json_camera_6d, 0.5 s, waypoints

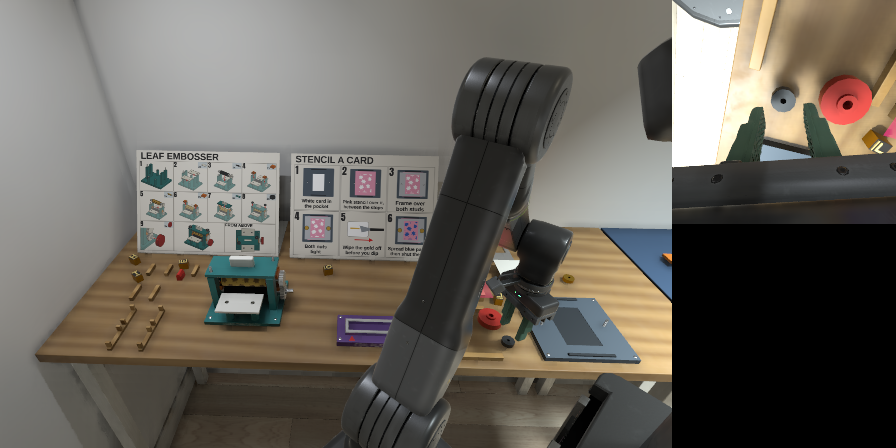R 385 224 809, -1 83 56, -35 -52 78, 36. Base. Camera 693, 0 -83 -56
{"arm": {"position": [0.385, 0.224, 0.809], "rotation": [-0.937, 0.191, -0.293, -0.350, -0.525, 0.776], "gripper": 0.036}, "base": [0.000, 0.000, 0.000]}

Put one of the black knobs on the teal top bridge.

{"arm": {"position": [0.385, 0.258, 0.832], "rotation": [-0.937, 0.190, -0.293, -0.349, -0.525, 0.776], "gripper": 0.036}, "base": [0.000, 0.000, 0.000]}
